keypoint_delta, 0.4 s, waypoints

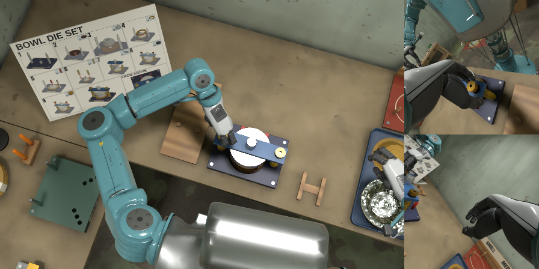R 435 1239 275, -17 86 48, -24 -51 83, 19, tips 15 30 125, 23 64 125, 6 64 125. L 31 1329 390, 0 100 0, -61 0 79, 49, tips 15 -16 125, 24 -80 125, 6 -80 126. Base. Camera 1489, -1 96 28, 100 1 0

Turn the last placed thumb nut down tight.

R500499501501503494498500502t501499499i500500500m500499500 L474501523501501495496501502t500500500i500503500m501505498 B500501500
